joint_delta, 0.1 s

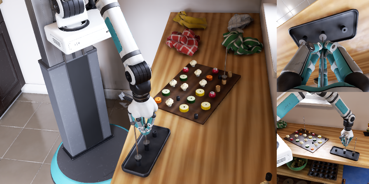R joints 7 48 88 1 42 -57, 659 -71 934, 2 1 -100, 66 75 2, 0, tips 0 -10 147, 9 -3 148, 6 4 150, -3 4 150, -6 -3 151. Torso joints 780. Base. Camera 1431 -606 1797, -67 45 -59, 61 79 -8

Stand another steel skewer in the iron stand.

R501500500501499499500t500499500i501500500m500501500r499501500l499500500 B500500500
